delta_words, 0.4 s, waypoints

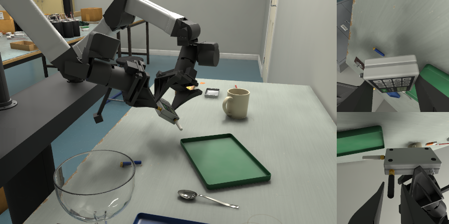R -47 300 795, 86 38 34, -25 -28 93, 27. L -14 337 866, -29 72 -63, 71 60 36, 65. Camera 448, 0 38 92, 100 0 0

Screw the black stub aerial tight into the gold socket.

R left 1 down 3 tipnear 33 ccw 27 tipright 17 L right 0 tipaway 0 close 10
